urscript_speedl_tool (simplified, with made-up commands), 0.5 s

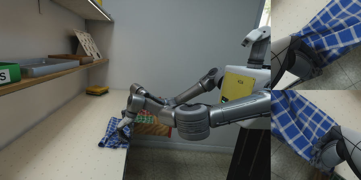R 3 492 957, 37 93 0, -93 37 0, 7, tips 16 38 135, 25 62 135, 7 62 135, -12 63 132. L -2 492 756, 38 92 -3, 92 -38 -6, 8, tips 17 -39 135, 25 -63 135, 6 -62 135, -11 -64 131. Base. Camera 1313, 2 26 97, 100 -7 0

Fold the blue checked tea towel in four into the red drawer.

right: speedl(in_tool([0.000, 0.000, 0.000, 0.00, 0.00, 0.00]), a=5)
right: rq_move(235)
right: set_thumb([0.000, 0.000, 0.000])
right: set_index([0.000, 0.001, 0.002])
right: set_middle([0.000, 0.001, 0.002])
right: set_ring([0.000, 0.000, 0.000])
left: speedl(in_tool([0.000, 0.000, 0.000, 0.00, 0.00, 0.00]), a=5)
left: rq_move(237)
left: set_thumb([0.000, 0.000, 0.000])
left: set_index([0.000, 0.000, 0.000])
left: set_middle([0.000, 0.000, 0.000])
left: set_ring([0.000, 0.000, 0.000])
set_base([0.000, 0.000, 0.000])
